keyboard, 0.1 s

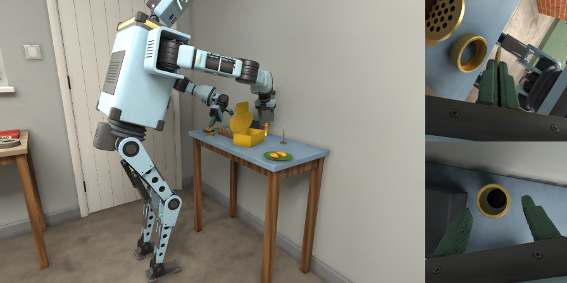R 326 286 1501, 20 93 31, 84 0 -55, 63. L -9 330 1509, -38 62 -69, -29 -79 -55, 1. Base. Camera 1140, 0 28 96, 100 0 0

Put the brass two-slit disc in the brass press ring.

L> f2 w1 x1
